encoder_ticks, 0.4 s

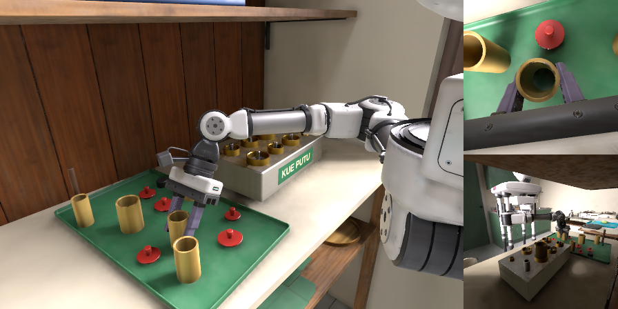R joints 56 92 -87 122 114 -67 137, 620 151 43, -14 51 -85, 97 26 0, 43. Torso joints 529. Base. Camera 154 345 420, 75 -53 -40, -59 -81 -3
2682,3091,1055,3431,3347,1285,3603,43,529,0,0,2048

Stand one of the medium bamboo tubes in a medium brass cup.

2741,3105,1117,3388,3405,1221,3567,33,529,0,0,2048
